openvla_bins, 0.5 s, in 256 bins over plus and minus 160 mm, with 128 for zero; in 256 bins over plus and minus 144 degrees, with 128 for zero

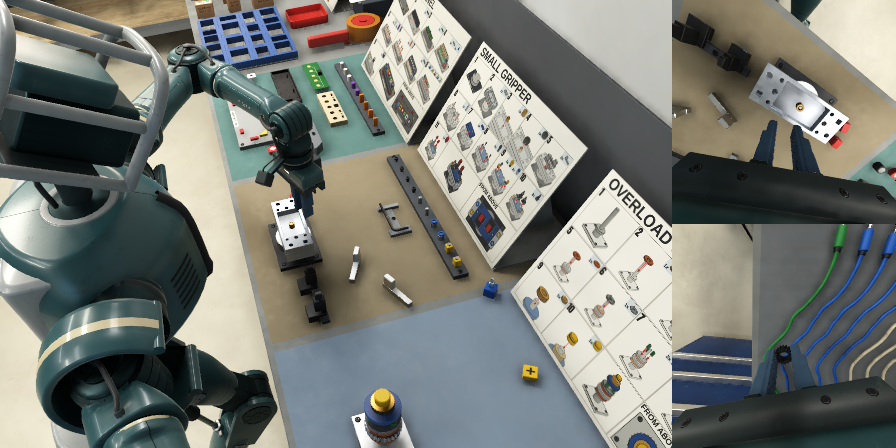R 229 578 619, 8 72 69, 82 -44 37, 20. L -65 -34 1240, 7 71 70, -59 -54 61, 20. Base. Camera 938, -7 -72 -69

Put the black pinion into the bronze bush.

128 128 128 128 128 128 1 128 128 128 128 128 128 47 132 157 128
